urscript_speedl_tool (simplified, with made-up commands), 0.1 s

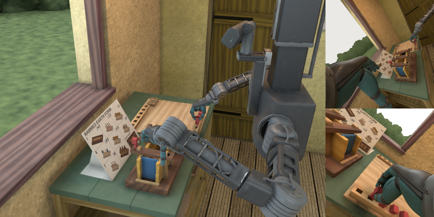R 212 981 1765, -6 100 2, -96 -6 27, 17, tips 15 30 124, 23 61 126, 6 62 126, -10 42 56. L -19 670 975, -11 96 24, 38 26 -89, 96, tips 15 12 123, 21 -106 124, 4 -106 125, -13 -107 122. Base. Camera 1104, 0 46 89, 100 0 0

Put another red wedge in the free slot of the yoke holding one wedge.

right: speedl(in_tool([0.143, -0.027, -0.133, -0.01, 0.05, -0.83]), a=5)
right: rq_move(250)
right: set_thumb([0.000, 0.000, 0.000])
right: set_index([0.000, 0.000, 0.000])
right: set_middle([0.000, 0.000, 0.000])
right: set_ring([0.000, 0.000, 0.000])
left: speedl(in_tool([0.000, 0.000, 0.000, 0.00, 0.00, 0.00]), a=5)
left: rq_move(0)
left: set_thumb([0.000, 0.000, 0.000])
left: set_index([0.000, 0.000, 0.000])
left: set_middle([0.000, 0.000, 0.000])
left: set_ring([0.000, 0.000, 0.000])
set_base([0.000, 0.000, 0.00])
